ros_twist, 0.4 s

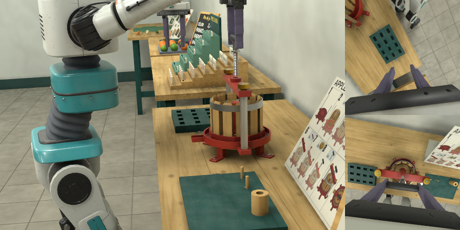R 511 -119 356, 0 0 -100, -22 -98 0, 99. L 475 400 303, 0 0 -100, -82 57 0, 55. Base. Camera -140 -1562 554, 28 93 -26, 95 -30 -5

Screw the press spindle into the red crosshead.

right_twist: {linear: {x: -0.004, y: 0.000, z: -0.029}, angular: {x: 0.00, y: 0.00, z: 0.00}}
right_gripper: {position: 0.090}
left_twist: {linear: {x: 0.000, y: 0.000, z: 0.000}, angular: {x: 0.00, y: 0.00, z: 0.00}}
left_gripper: {position: 0.055}
cmd_vel: {linear: {x: 0.000, y: 0.000}, angular: {z: 0.000}}
